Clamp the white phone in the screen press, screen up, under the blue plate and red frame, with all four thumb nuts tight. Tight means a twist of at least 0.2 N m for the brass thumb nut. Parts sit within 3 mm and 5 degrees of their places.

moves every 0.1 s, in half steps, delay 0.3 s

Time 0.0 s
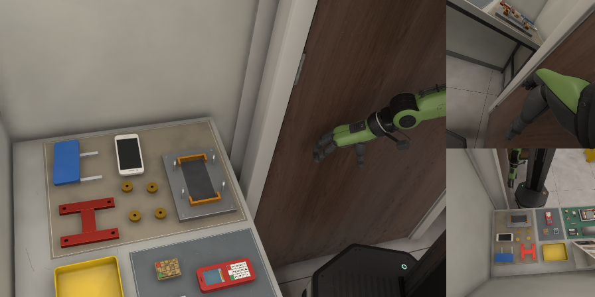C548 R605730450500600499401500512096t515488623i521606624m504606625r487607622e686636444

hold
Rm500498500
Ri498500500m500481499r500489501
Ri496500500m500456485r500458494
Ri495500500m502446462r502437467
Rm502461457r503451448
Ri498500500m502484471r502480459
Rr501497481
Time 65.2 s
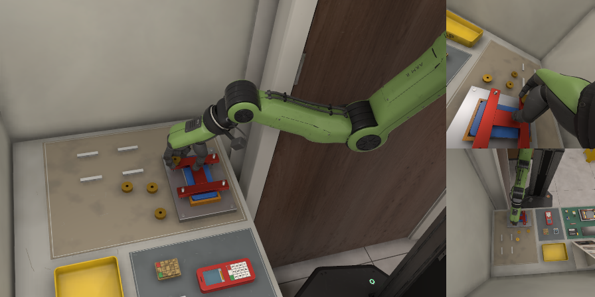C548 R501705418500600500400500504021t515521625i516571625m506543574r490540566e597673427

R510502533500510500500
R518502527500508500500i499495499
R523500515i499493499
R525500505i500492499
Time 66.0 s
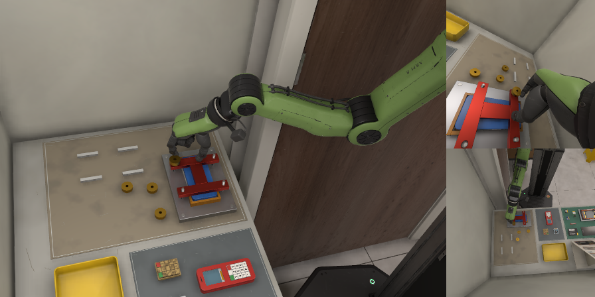C548 R505705425500600500401500512022t515521625i514574625m506543574r490540566e600674432

R499500467500488500500
R491500469500490500500i501501501
R483502475500492500500i500503501
R480502483i500504501
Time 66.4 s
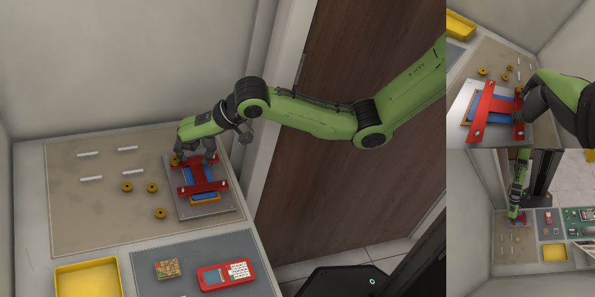C548 R507705422500600500400500507019t515521625i515567624m506543574r490540566e602675430

R479500495i500505501
R479500504
R483500511500504500500
R487500520500506500500i499502500
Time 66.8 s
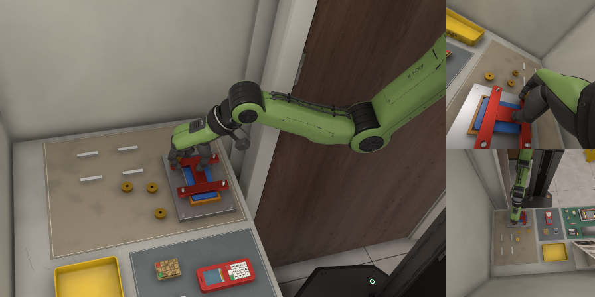C548 R504705417500600500400500502020t515521625i515570625m506543574r490540566e599674427

R493498526500508500500
R498500523500506500500i498502500
hold
Ri498496499
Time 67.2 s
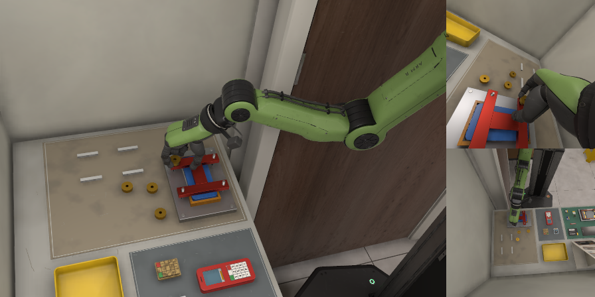C548 R500705419500600500400500505022t515521625i516573626m506543574r490540566e596673427

Ri498495499
Ri499493499
Ri500492499
Ri500492499
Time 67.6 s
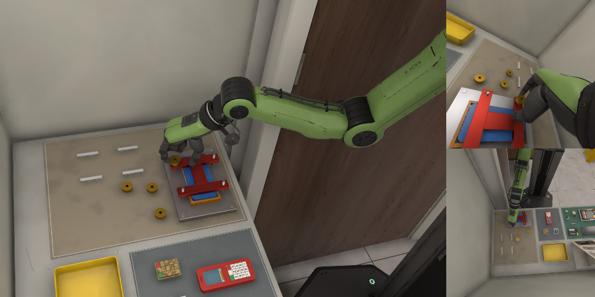C548 R500705421500600500400500507024t515521625i514577626m506543574r490540566e596672429

Ri500491499
Ri501490499
Ri501489499
R499498503i501489498
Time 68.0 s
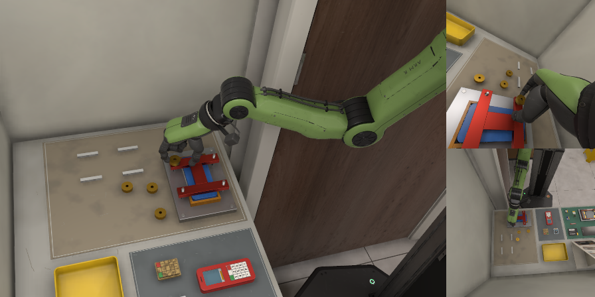C548 R500705421500600500400500507024t515521625i514577626m506543574r490540566e596672429

R491494500i501488498
R487486500i501489498
R491472500
R495466498503494501500
R492470493510484502500i500503501
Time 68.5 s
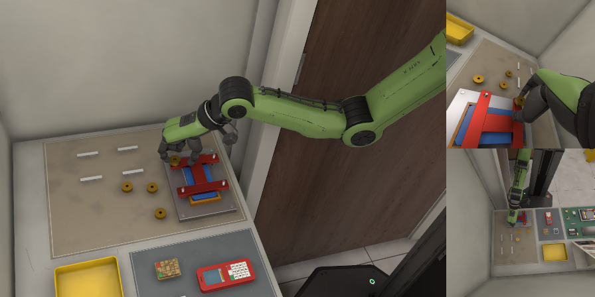C548 R499705421500600500400500507022t515521625i515572625m506543574r490540566e595672429

R480478487515476504500t500499500i499508502
R471486483517470507500
R468494480519468506500
R464498478519466506500i500502500
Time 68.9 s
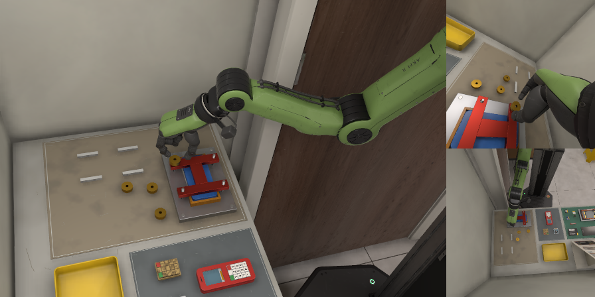C548 R497699421499600503400499502018t515521625i515566624m506543574r490540566e592670428

R462500477520466508500
R462502477520468508500
R462502477521468507500
R462502477521468507500
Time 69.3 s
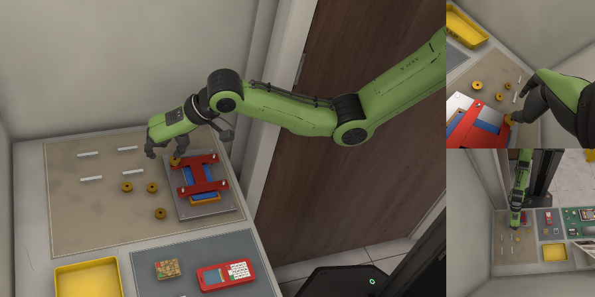C548 R490697417493599516402496479023t515520625i515573626m506543574r490540566e587667425

R464504478521470507500
R470510479520472508500
R471520483517476507500
R471536483512484505500
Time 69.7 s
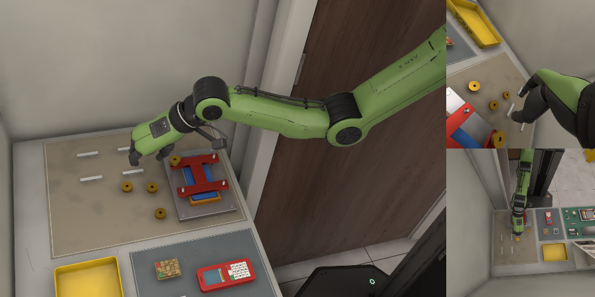C548 R481697413483595527410496456023t515520625i515573626m506543574r490540566e582663421

R474546484508488503500
R480548487505492502500
R489538492503494501500
R496520496
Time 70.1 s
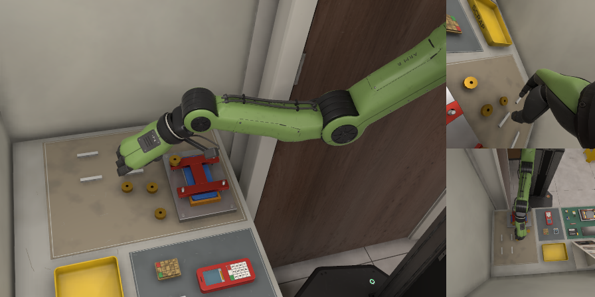C548 R475702410473590535419499441023t515520625i515573626m506543574r490540566e578660418

hold
R500500500500500500500
hold
hold
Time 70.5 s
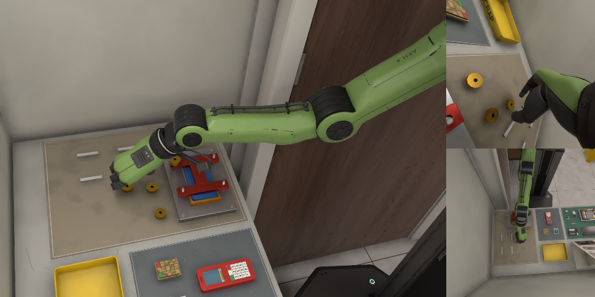C548 R472710408471588537422500438023t515520625i515573626m506543574r490540566e574656417

hold
R500512500
R499524498
R499530498
R499526498501500502500t500506500i500495500
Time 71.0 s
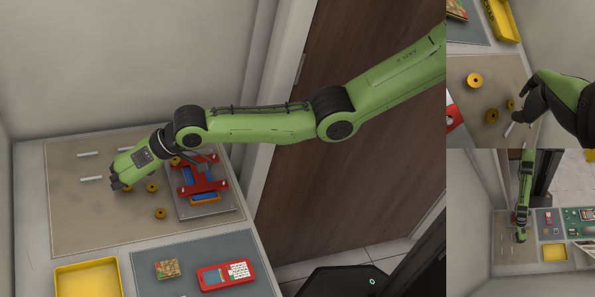C548 R472710408471588537422500438023t515520625i515573626m506543574r490540566e574656417

R500518500t500507500i500494500
R500510500t500507500i500494500
R500502500500500500500t500506500i500494500
Rt500506500i500494500
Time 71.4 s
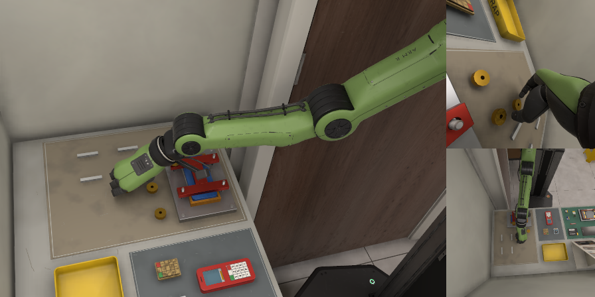C548 R471716408471588537422500438019t515523625i515571626m506543574r490540566e573655417

Rt500501500
Rt501506498i501493498
Rt501511496i502488496m500500497r500500498
Rt501516495i502485495r500500497
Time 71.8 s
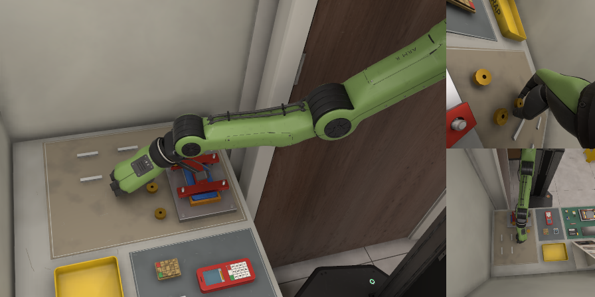C548 R471716408471588537422500438011t515528625i515566626m506543574r490540566e573655417

Rm500500497r500500497
R500496500m500500497r500500497
R500486500m500500497r500500497
R504460500m500500497r500500497
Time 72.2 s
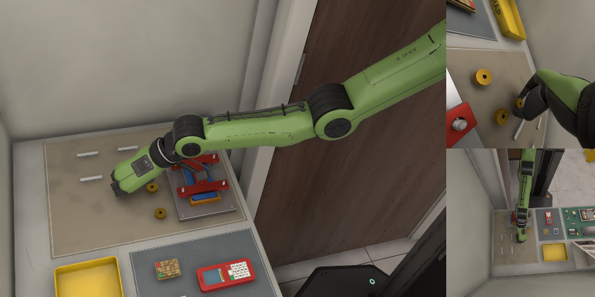C548 R471716408471588537422500438009t515529624i515564625m506544571r490540563e573655417

R513436500
R531426500m500500497r500501497
R552432501500498500500
R577458502m500500497
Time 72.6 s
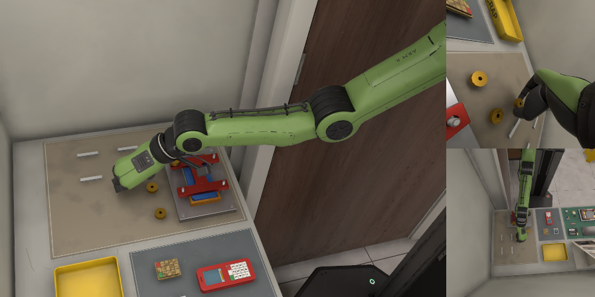C548 R473709408471588536422500437009t515529624i515564625m507544568r490540559e576658417

R597484501500498500500m500501497r500501499
R608500502502496499500
R611500503
R609500504499498498500r500501499
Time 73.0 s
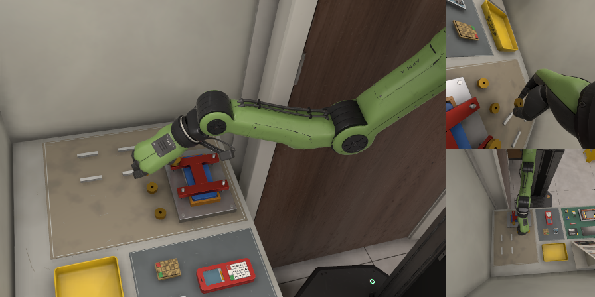C548 R487699408470588536423499436009t515530624i515564625m507544564r490541557e590669417

R606502503499498498500
R597504503
R586506502502496499500
R563510500
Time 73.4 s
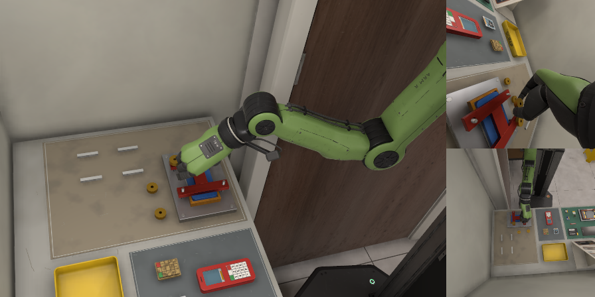C548 R508699408469588535424499435010t515530624i515564625m507545563r490542556e605676417

R540516500
R521514501
R510510502
hold
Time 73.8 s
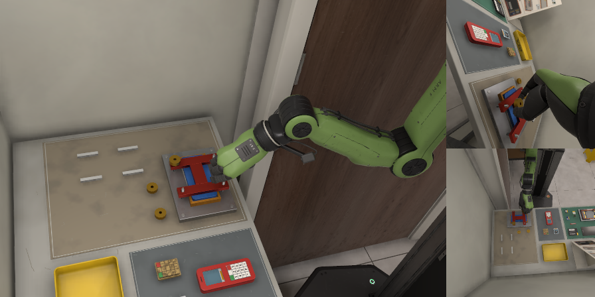C548 R523700409468588535426500433010t515530624i515564625m507545563r490543556e622680417

R502500499
R502500499
hold
hold
hold
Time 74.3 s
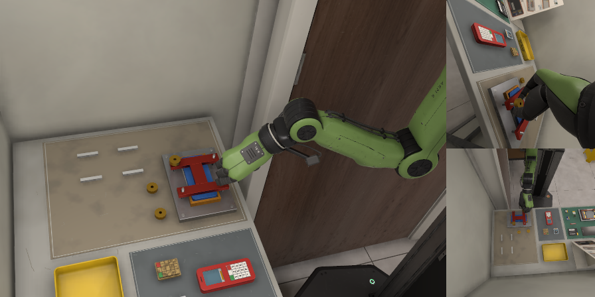C548 R526702409469588535426500433010t515530624i515564625m507545563r490543556e625681417

R500502500
R500506500
R500510500
R500510500
R500510500
R500510500
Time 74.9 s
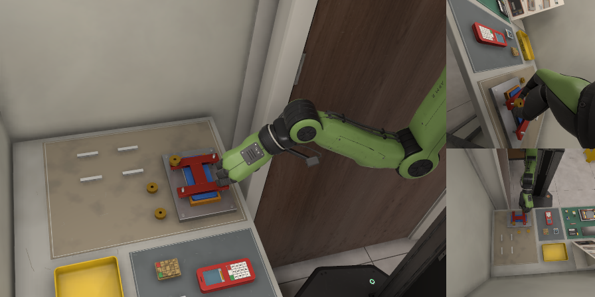C548 R526703409469588535425500433010t515530624i515564625m507545563r490543556e626681417

hold
hold
R498500501489512492500
R496500502481522485500
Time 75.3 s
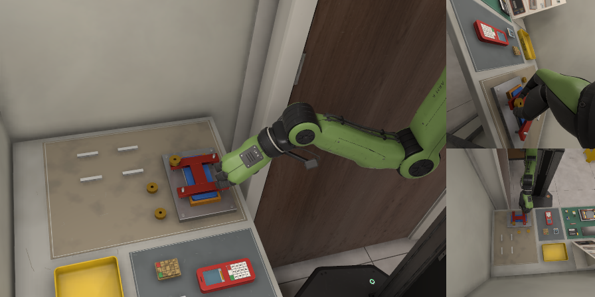C548 R526705409468588535425500433010t515530624i515564625m507545563r490543556e626681417

R495500503479528484500
R496500502479528486500
R497500504479530488500
R497500504479532488500
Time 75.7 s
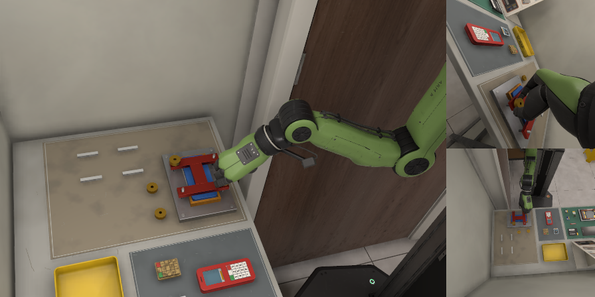C548 R526705409478593530419500441010t514530624i515564625m507545563r490543556e624681418

R497500504479532490500
R497500504480532492500
R498500505479532495500
R498502505479532495500
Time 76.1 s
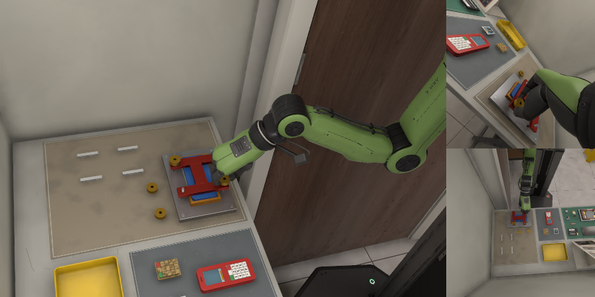C548 R525705409492598519408500461010t514530624i515564625m507545563r490543556e619680419

R500502504479532495500
R500502504479532497500
R500502504479532499500
R503502505479532499500
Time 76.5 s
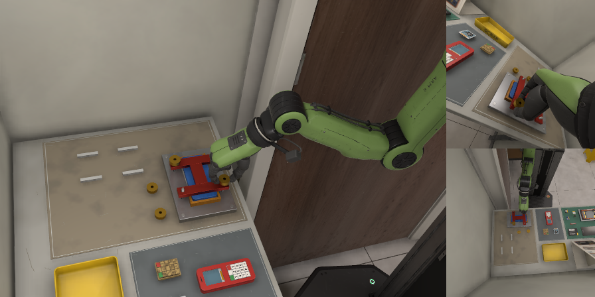C548 R525705409499600505401500483010t514530624i515564625m507545563r490543556e618680421

R503502505479532502500
R503502505479532502500
R503502505478532504500
R504502504478530504500
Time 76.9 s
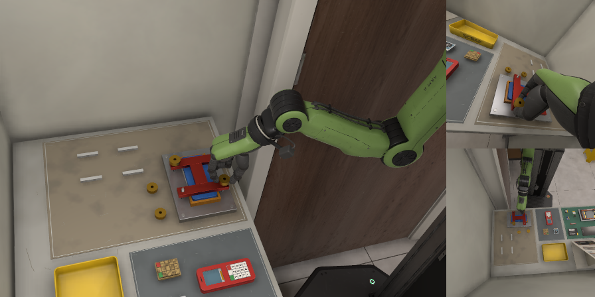C548 R525705410499599487400500510009t514530624i515564625m507545563r490543556e619680424

R504502504477530507500
R504502504477528507500t501510498i502488497
R504502503t500503499i500496499
Rt500499500i500501500
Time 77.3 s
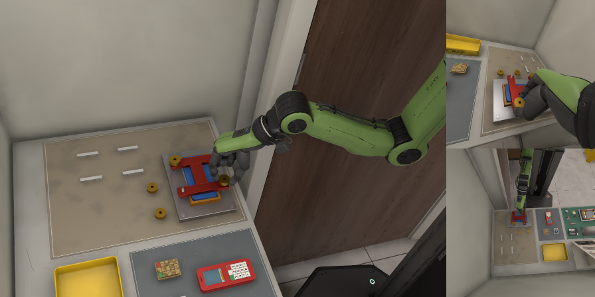C548 R525705410492596474404500529009t514530624i515565625m507545563r490543556e622681425

R500502500504496498500t500497500i500502500
R499500498506492499500t500496500i500502500
R498498496513484498500t500495500i500503500
R498498496519476497500t500494500i500505500m500499505r500498504
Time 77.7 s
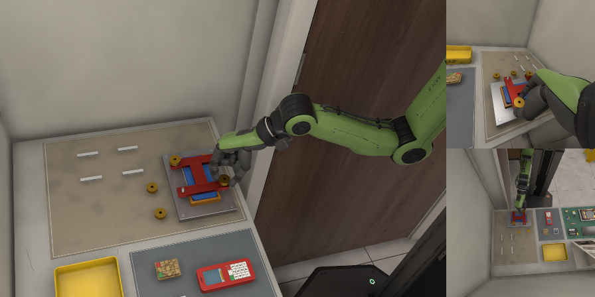C548 R526705410487594467407500538011t514529624i515567626m507545563r490543556e625681427

R498498496523470497500t501496500m500498507r500497506
R500500496525468496500m500499507r500498506
R499500494522468496500m500500506r500500506
R499500494522468496500
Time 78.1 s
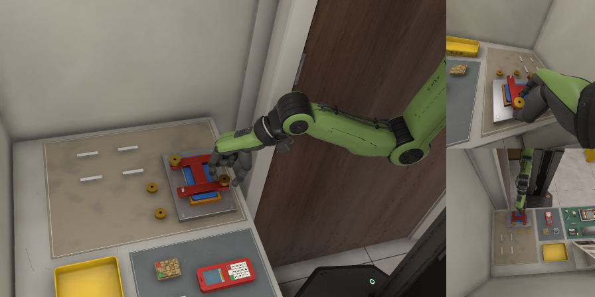C548 R526705410492597476403498525019t514523624i515571626m507544566r490541558e623681426

R500500496522468496500r500500503
R503498496521470496500m500500501
R513500498513480498500
R520500499
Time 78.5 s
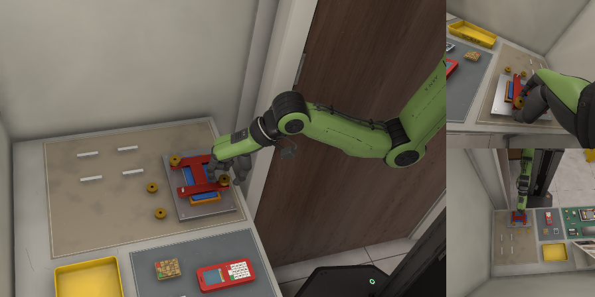C548 R526705410499600492400499502021t515522624i515573626m507543573r490540565e620680424

R518500500
Ri500496499
Ri501493499
Ri501491499m500500501
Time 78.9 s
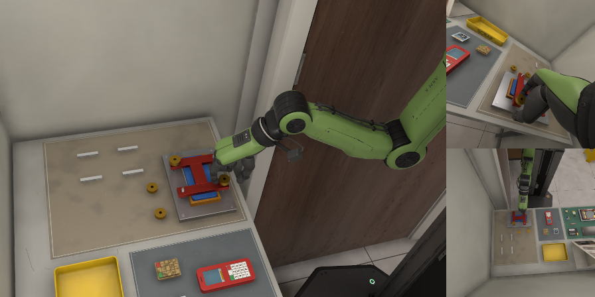C548 R528705410500600500401500490023t515522624i514577626m507543574r490540566e620681422

R504500503i501491499
R505500511500504500500i501490498
R506500521500508500500i501489498
R513500522500510500500i501488498
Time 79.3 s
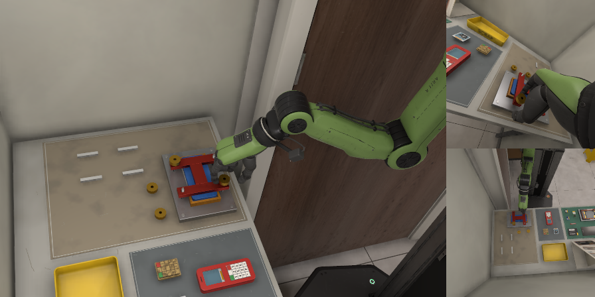C548 R528705410500600500400500490024t515522624i514578626m507543574r490540566e621681422

R520500517i501488499
R524500508i502489499
R524500499
R521500489499498498500
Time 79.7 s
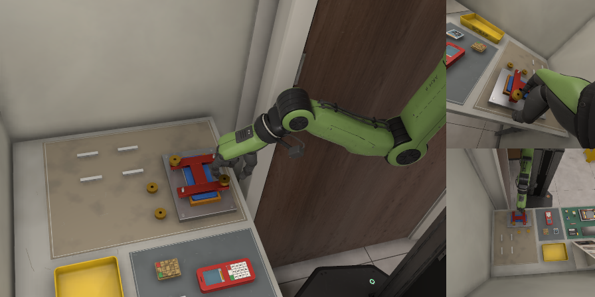C548 R530705413500600500400500495022t515522624i514574625m507543574r490540566e622681425

R517500480500494500500
R510500475500490500500i501499500
R504502471500490500500i500503501
R497502470500490500500i500505501
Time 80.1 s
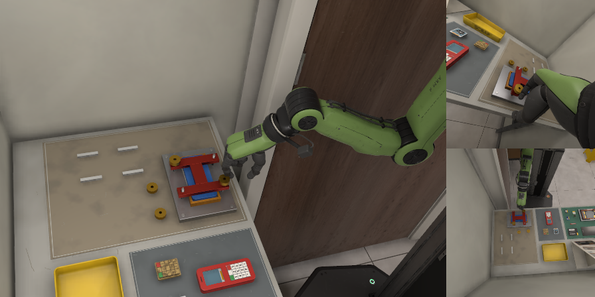C548 R534705413500600500400500494017t515522624i516565624m507543574r490540566e626681426

R489502474500490500500i500507501
R483500484i499507501
R479500490i499507501
R479500499i499503500
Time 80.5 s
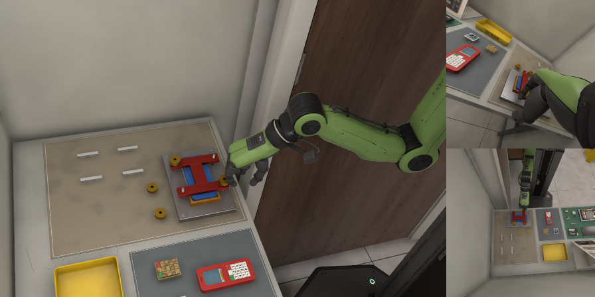C548 R534705407500600500401500486018t515522624i516567625m507543574r490540566e626681420

R481500507500504500500i499502500
R484498517500508500500
R488498526500510500500i499503500
R496500533500512500500i498501500
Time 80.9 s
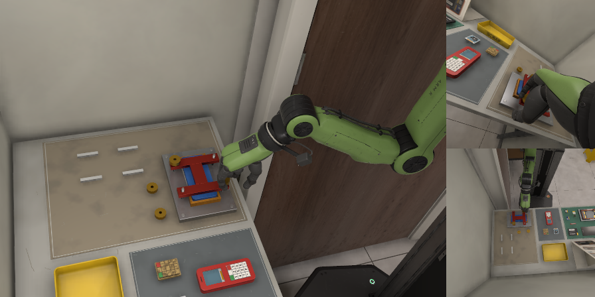C548 R530705406500600500401500486020t515522624i516570625m507543574r490540566e623681420

R503500534500512500500
R513500527500510500500i499495500
R519500520i500493500
R522502509i501493500
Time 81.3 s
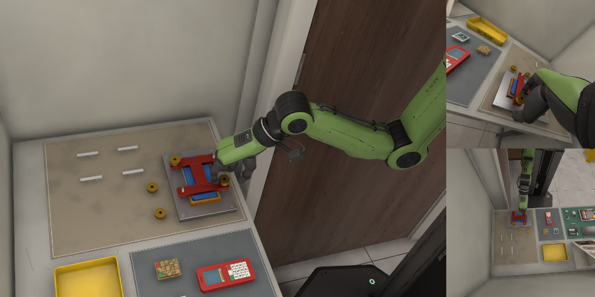C548 R528705410500600500400500492024t515522624i515578626m507543574r490540566e621681423

R523500502i501493499
R521500492500498500500i501493499
R518500482500494500500i501494499
R512500474500490500500i501497500
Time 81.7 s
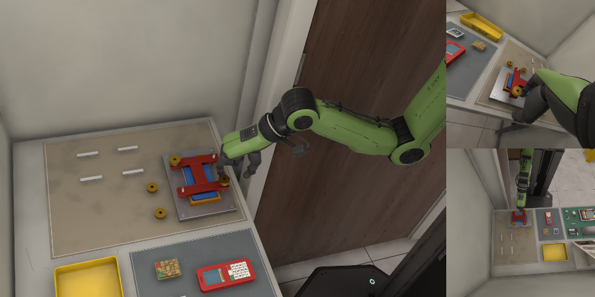C548 R532705414500600500400500495023t515522624i514576626m507543574r490540566e624681426

R505500469500488500500
R496502469500488500500i501503500
R488502472499490498500i500505501
R482502482i500507501
